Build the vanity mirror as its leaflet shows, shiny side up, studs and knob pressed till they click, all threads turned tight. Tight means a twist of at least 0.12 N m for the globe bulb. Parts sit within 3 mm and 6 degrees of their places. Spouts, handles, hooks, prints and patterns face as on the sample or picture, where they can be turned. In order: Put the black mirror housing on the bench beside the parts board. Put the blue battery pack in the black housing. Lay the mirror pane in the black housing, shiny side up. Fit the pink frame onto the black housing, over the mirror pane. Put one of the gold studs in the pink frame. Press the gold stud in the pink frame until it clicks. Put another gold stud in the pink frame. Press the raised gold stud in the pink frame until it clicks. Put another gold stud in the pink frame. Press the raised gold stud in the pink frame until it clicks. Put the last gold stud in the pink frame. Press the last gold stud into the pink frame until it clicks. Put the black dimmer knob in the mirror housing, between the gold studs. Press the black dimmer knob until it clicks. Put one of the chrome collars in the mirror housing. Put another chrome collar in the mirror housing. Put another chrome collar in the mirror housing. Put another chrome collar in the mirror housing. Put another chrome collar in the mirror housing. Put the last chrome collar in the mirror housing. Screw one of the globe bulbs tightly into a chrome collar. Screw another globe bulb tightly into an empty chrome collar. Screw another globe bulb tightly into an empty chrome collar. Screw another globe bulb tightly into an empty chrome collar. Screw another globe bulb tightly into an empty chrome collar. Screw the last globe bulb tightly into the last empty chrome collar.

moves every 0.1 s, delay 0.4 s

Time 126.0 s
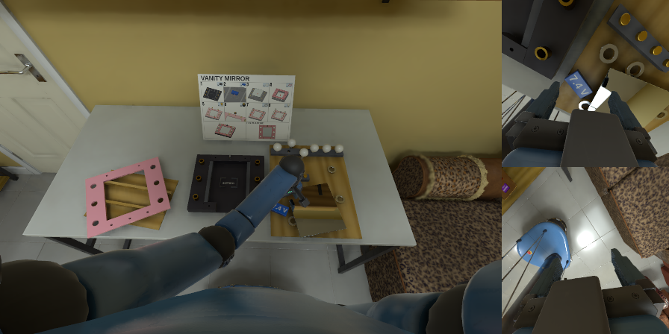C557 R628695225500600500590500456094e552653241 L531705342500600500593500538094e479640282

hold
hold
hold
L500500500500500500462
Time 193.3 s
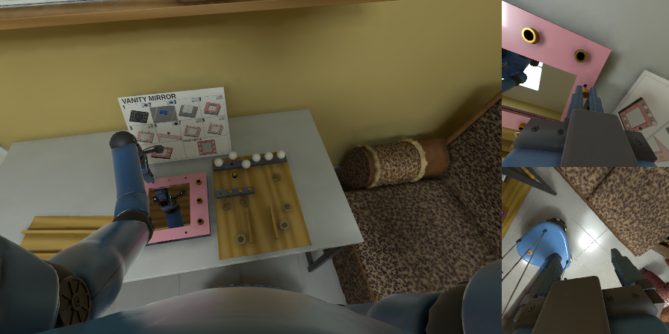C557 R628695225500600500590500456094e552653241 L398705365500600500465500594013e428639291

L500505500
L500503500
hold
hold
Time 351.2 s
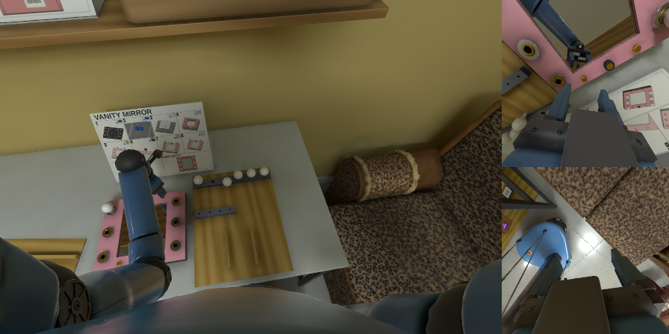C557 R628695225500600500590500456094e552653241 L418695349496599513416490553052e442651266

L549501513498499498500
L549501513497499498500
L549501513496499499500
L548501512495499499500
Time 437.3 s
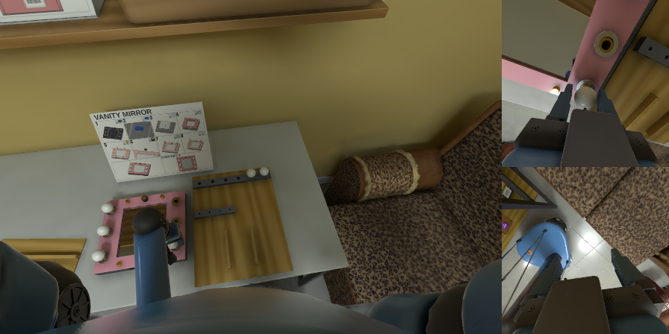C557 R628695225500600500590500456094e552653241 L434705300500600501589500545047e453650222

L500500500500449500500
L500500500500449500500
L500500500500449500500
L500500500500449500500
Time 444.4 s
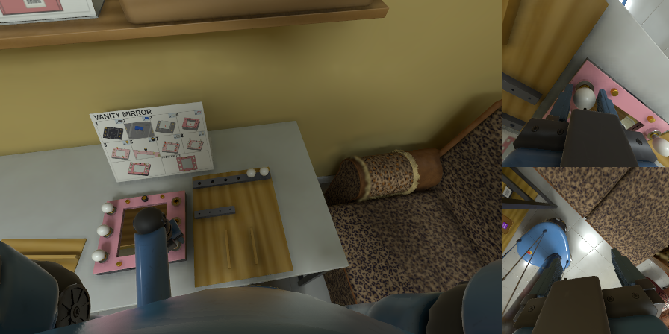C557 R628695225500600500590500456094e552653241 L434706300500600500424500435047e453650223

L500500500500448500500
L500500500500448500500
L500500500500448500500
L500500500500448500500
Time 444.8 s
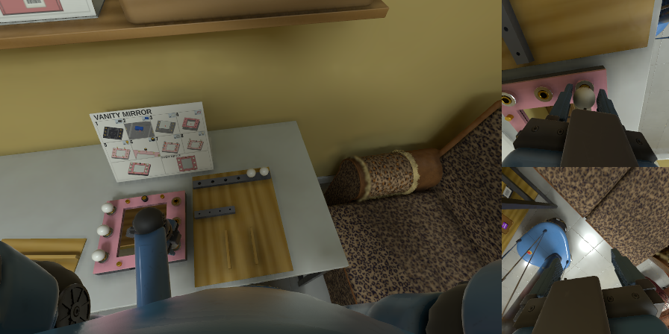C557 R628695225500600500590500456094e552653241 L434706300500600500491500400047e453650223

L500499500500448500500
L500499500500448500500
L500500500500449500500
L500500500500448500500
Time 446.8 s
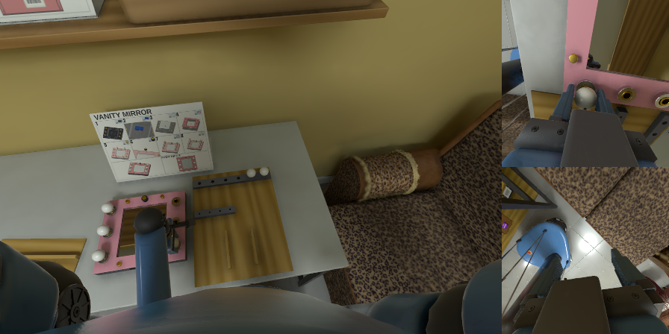C557 R628695225500600500590500456094e552653241 L434706300500600500486500599037e453650223

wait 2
L500500499500513500500
L500500499500527500500
L500500499500539500500
L500500499500548500500
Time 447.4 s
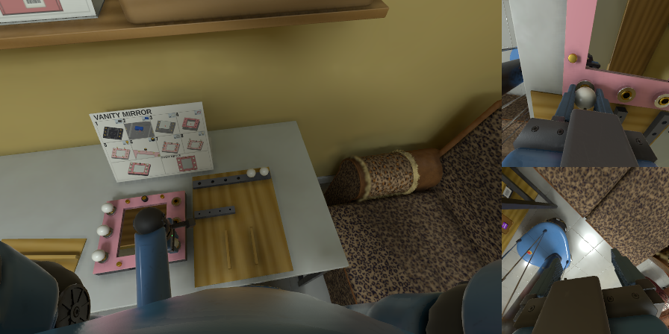C557 R628695225500600500590500456094e552653241 L434706300500600500486500599036e453650222

L500500499500553500500
L500500499500553500500
L500500499500553500500
L500500499500553500500
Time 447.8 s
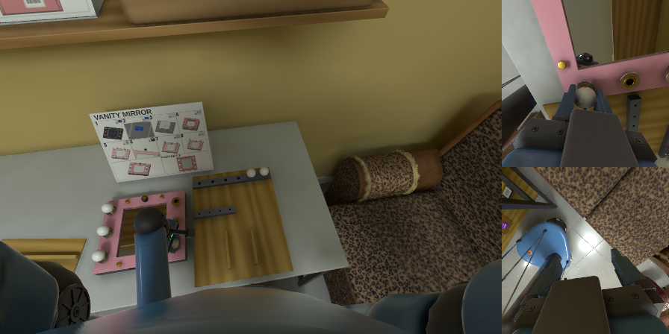C557 R628695225500600500590500456094e552653241 L434706300499600500541500591036e453650222

L500500499500553500500
L500500499500553500500
L500500499500554500500
L500500499499553500500
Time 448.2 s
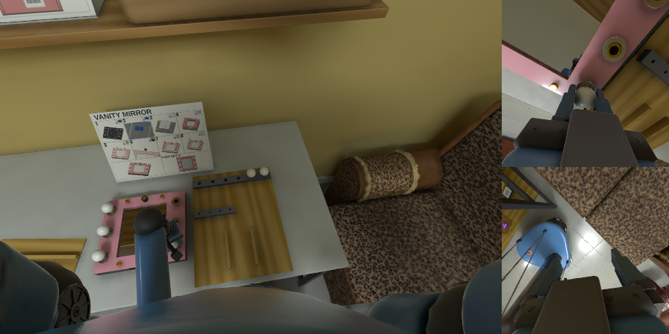C557 R628695225500600500590500456094e552653241 L434706300500600501594500533036e453650222

L500500499499553500500
L500500499500553500500
L500500499500553500500
L500500499499554500500
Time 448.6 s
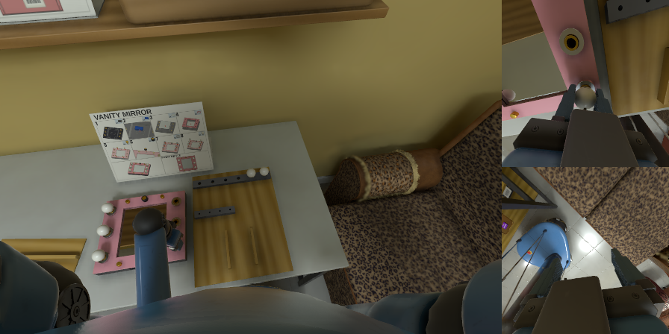C557 R628695225500600500590500456094e552653241 L434706300500600501593500464036e453650222

L500500499499553500500
L500500499500551500500
L500500499500543500500
L500500499499532500500
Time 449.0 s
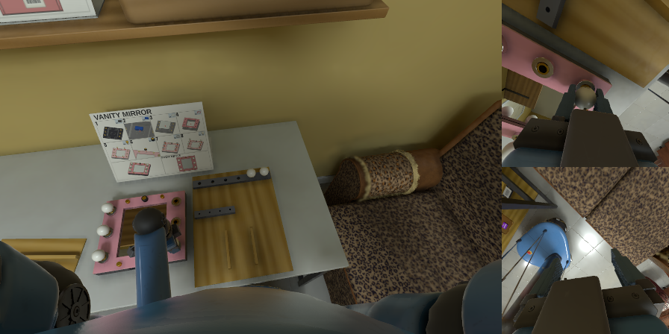C557 R628695225500600500590500456094e552653241 L434706300500600500528500404036e453650223

L500500499499518500500
hold
L501500499500503500500
hold
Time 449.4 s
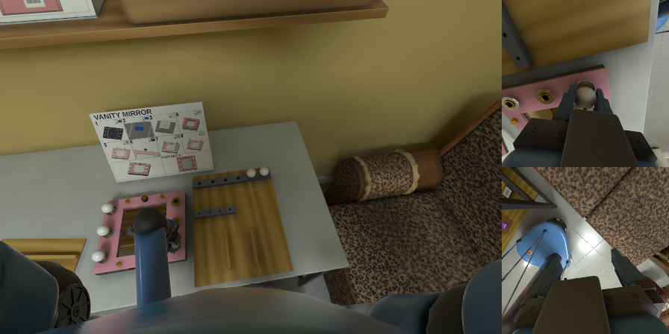C557 R628695225500600500590500456094e552653241 L434707300500600500469500405036e453650222

hold
L500500500500500500500
hold
hold
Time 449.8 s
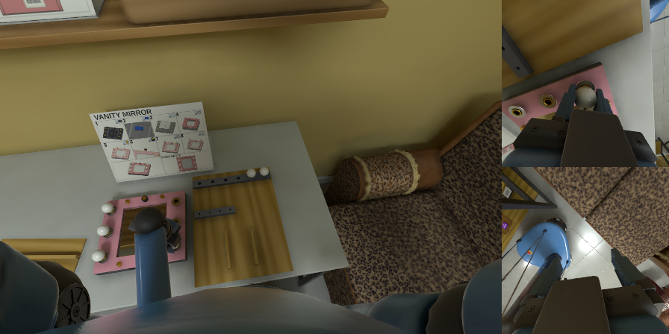C557 R628695225500600500590500456094e552653241 L434707300500600500461500408036e453650223

hold
hold
hold
hold
hold
L500500500500500500516
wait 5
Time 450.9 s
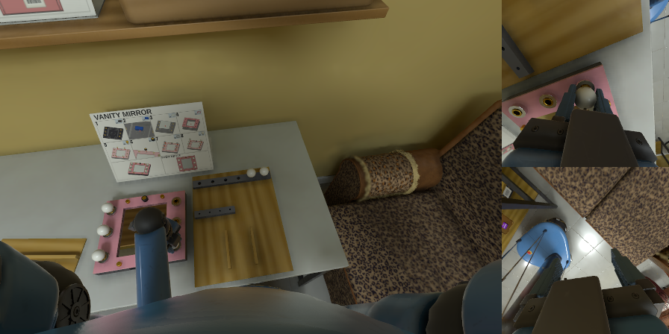C557 R628695225500600500590500456094e552653241 L434707301500600500461500408036e453651223

L500493499500501500500
L501485499
L502474501500500500503
L505466506500498500500
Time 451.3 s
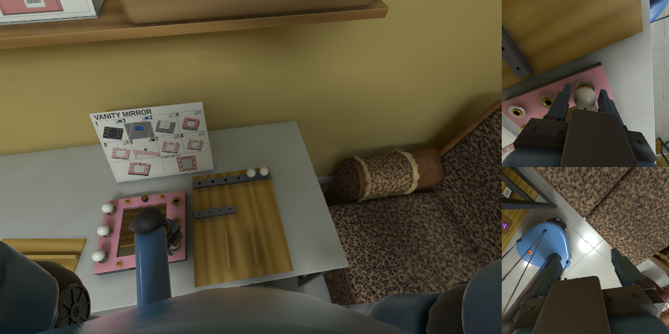C557 R628695225500600500590500456094e552653241 L434707301500600500461500408052e453651223

L516472518500492500500
L527484530499487499500
L533490536499484499500
L534493538500483500500
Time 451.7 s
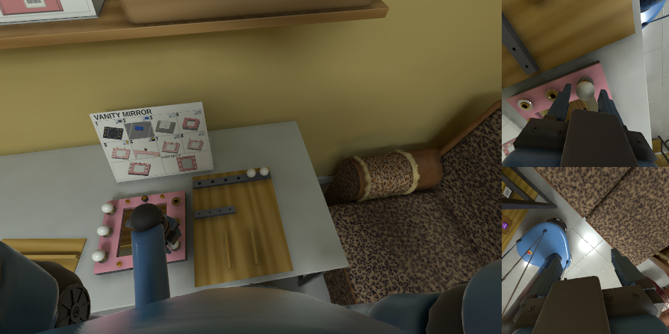C557 R628695225500600500590500456094e552653241 L435696302500600500461500408052e452651224

L534495538500483500500
L534496537500483499500
L534497537500483499500
L534499538500483500500
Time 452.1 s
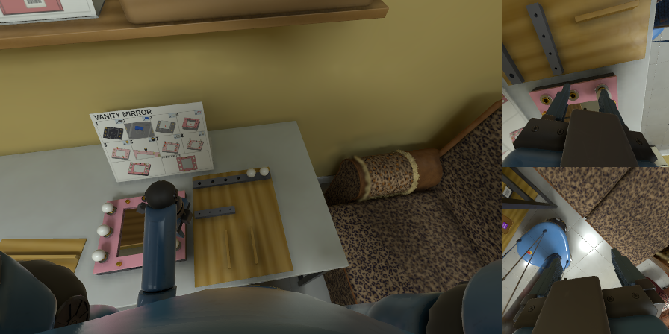C557 R628695225500600500590500456094e552653241 L448690316500600500483500401055e447653239

L534501538501483500500
L534502538501483499500
L534503537500483499500
L534504538500483500500
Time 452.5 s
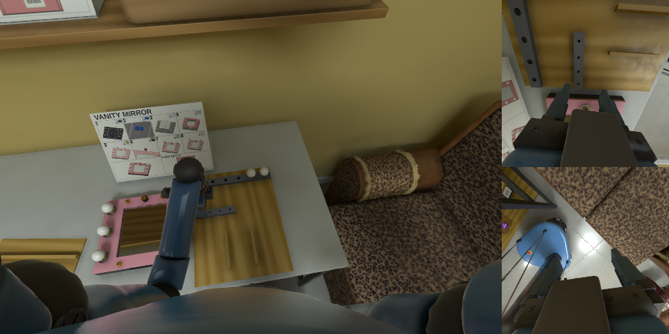C557 R628695225500600500590500456094e552653241 L463689333500600499509499400055e450653258

L533506537501483500500
L533507537501483499500
L533508537501484499500
L533509536500484500500
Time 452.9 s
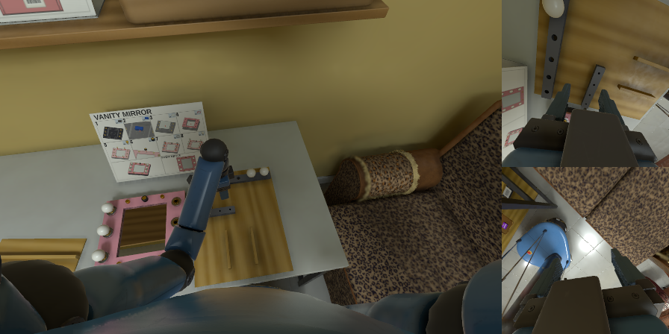C557 R628695225500600500590500456094e552653241 L479691350500600499535499406055e456648275

L530511533500485500500
L525513529501487499500
L516514518501492499500
L507512508501496500500
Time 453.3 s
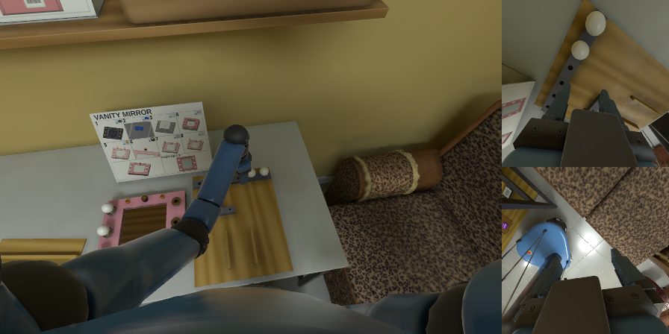C557 R628695225500600500590500456094e552653241 L494694366500600499557499418055e465639292

L501508502
hold
hold
hold
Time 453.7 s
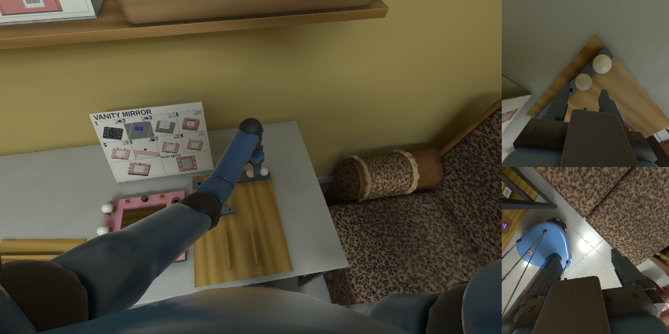C557 R628695225500600500590500456094e552653241 L501700374500600499567499426055e470631300

L498505502
L497511503
L498517502
L500521500
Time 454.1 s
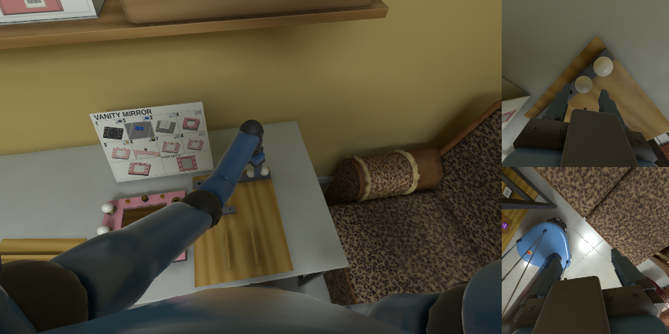C557 R628695225500600500590500456094e552653241 L501701374500600500568500427055e471631301

L500519500
L500514500
L500507500
hold
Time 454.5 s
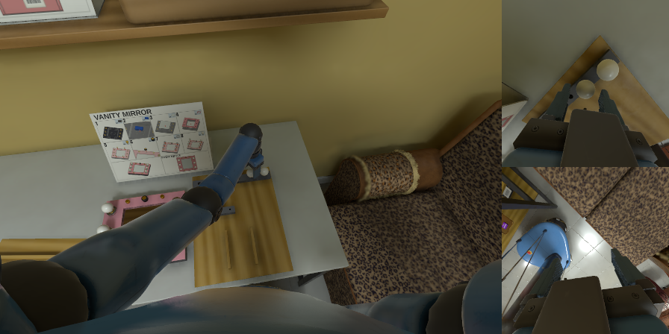C557 R628695225500600500590500456094e552653241 L501708375500600500568500427055e471628304

hold
L500500500500500500460
L500500500500500500460
L500499500500500500460
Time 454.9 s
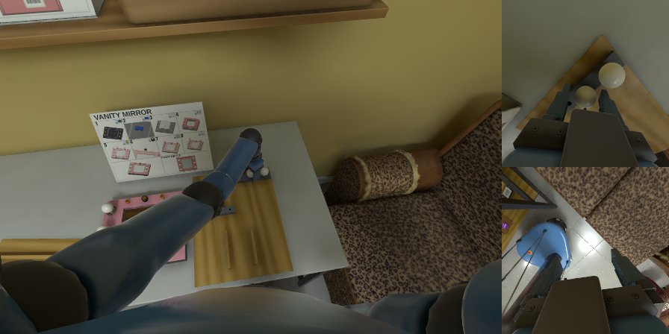C557 R628695225500600500590500456094e552653241 L501712375500600500568500427055e472627305

L500500499500500500460
L500500500500500500490
L500500500500500500490
L500499500500500500490
L500493499
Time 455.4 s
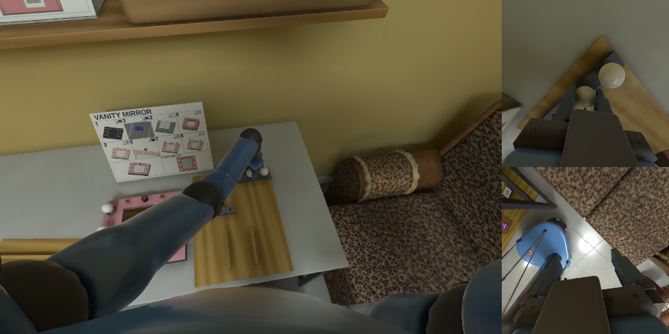C557 R628695225500600500590500456094e552653241 L501712375500600500568500427036e472627305

L499484500
L498473499
L493466497499498500500
L478474490499492500500
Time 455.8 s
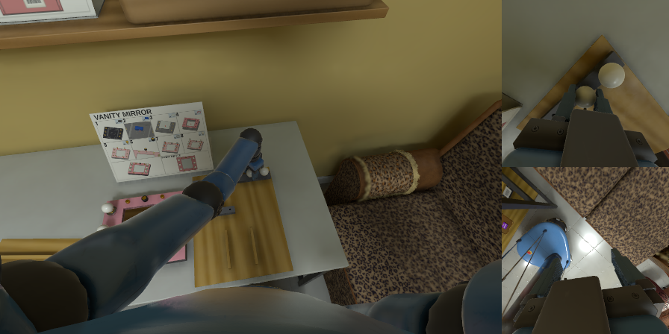C557 R628695225500600500590500456094e552653241 L501711375500600500568500427036e471627304

L462486483500487500500
L454494480500484500500
L451497479499483500500
L451498478499483500500
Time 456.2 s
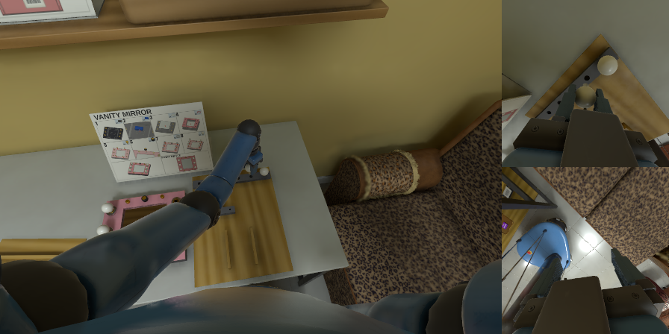C557 R628695225500600500590500456094e552653241 L496699373500600500572500430036e467633299

L452498479500483501500
L452498479500483501500
L452498479500484500500
L452498479500484500500
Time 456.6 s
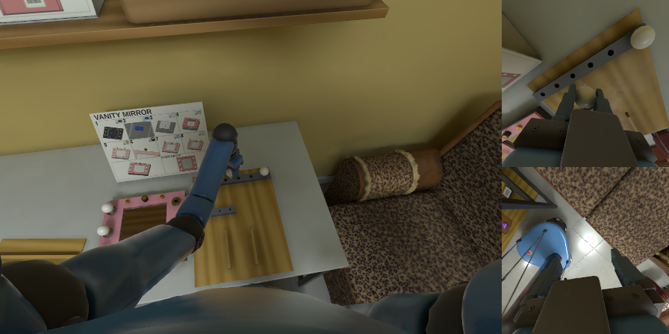C557 R628695225500600500590500456094e552653241 L476697364501600500587499450036e457643286

L452498479499483501500
L452498480499483501500
L453498480500484500500
L456500481500485500500
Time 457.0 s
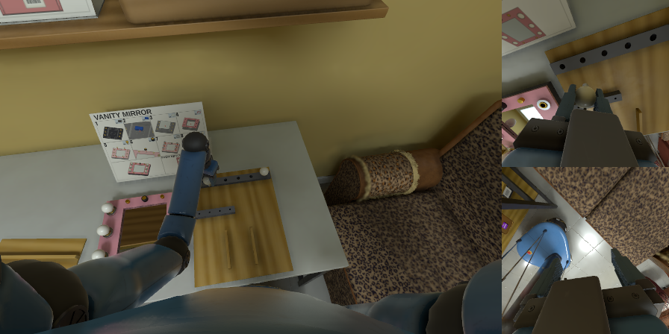C557 R628695225500600500590500456094e552653241 L454696355501600501596499474036e449648275

L462502483499487501500
L476507489499492501500
L490511496500496501500
L497508499
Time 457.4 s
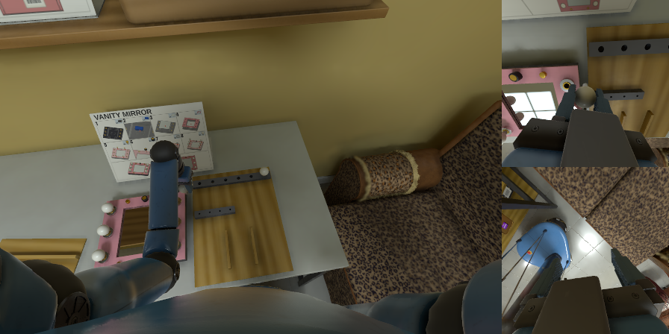C557 R628695225500600500590500456094e552653241 L436695347501600501600499495036e445650269

L500502500500500500500
hold
L500500500
hold
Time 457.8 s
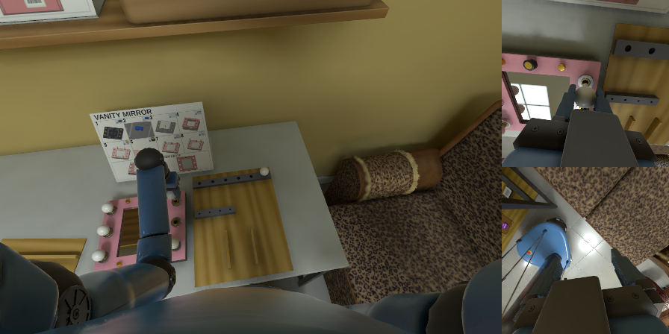C557 R628695225500600500590500456094e552653241 L427698343500600500600500507036e443651266

L500503500
L501506501
L501507501
L500506501
L500506500
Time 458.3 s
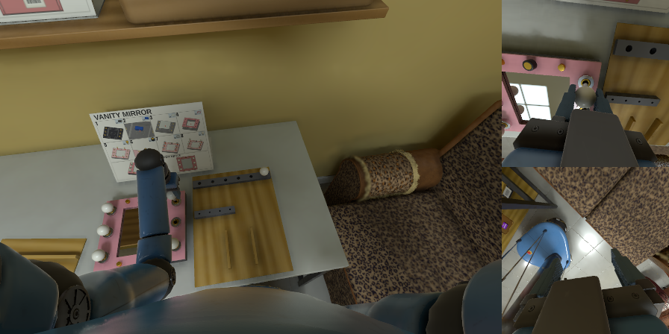C557 R628695225500600500590500456094e552653241 L427699343500600500600500506036e443651266

L500506500
hold
hold
hold
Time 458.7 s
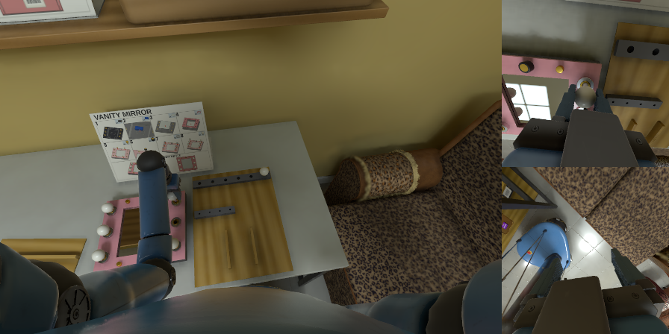C557 R628695225500600500590500456094e552653241 L427701344500600500600500506036e443651266

hold
L500502501501500500504
L500505501501502500500
L500504501500512500500
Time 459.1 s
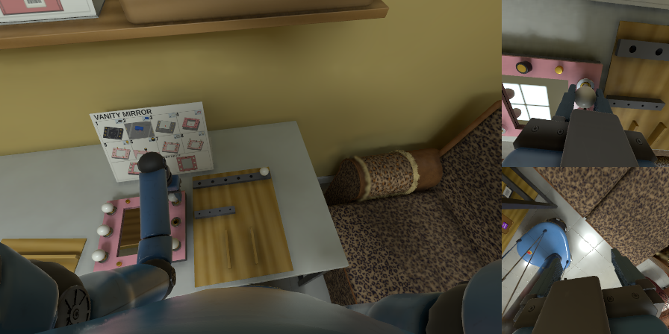C557 R628695225500600500590500456094e552653241 L427703343500600500600500506036e443651265

L500502502500524500500
L500502502500537499500
L500502502500547499500
L500502502500552500500
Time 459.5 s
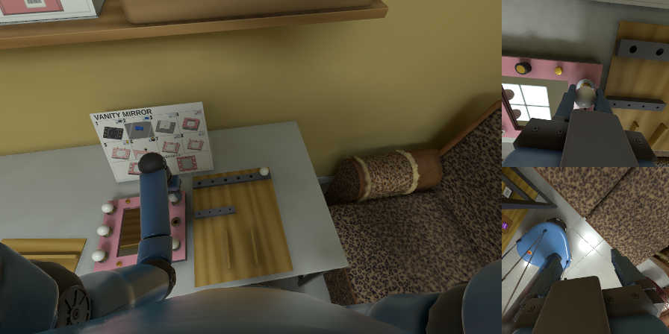C557 R628695225500600500590500456094e552653242 L427704344500600500600500503036e443651266

L500502502500552499500
L500502502500552499500
L500502501500552499500
L500502502500552499500
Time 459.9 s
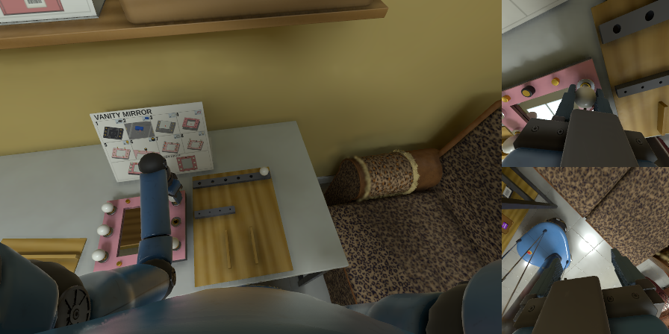C557 R628695225500600500590500456094e552654242 L427704344500600500584500446036e443651266

L500502502500552500500
L500502502500552500500
L500502502500552500500
L500502502500552500500
